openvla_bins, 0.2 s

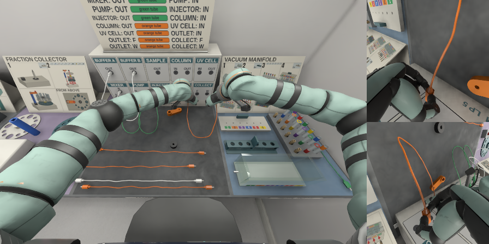R 147 -97 558, 35 -17 92, -87 30 39, 3, tips 15 28 90, 15 49 92, 5 38 52. L 27 -121 701, -29 -16 94, -91 -26 -32, 4, tips 14 -27 90, 16 -49 92, 6 -38 52. Base. Head 0 46. Camera 1392, 0 -62 -78

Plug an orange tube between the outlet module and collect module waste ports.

127 128 128 128 128 128 0 128 128 128 128 128 128 128 128 128 127 129 128 128 128 128 0 128 128 128 128 128 128 128 128 128 128 128 128 128 128
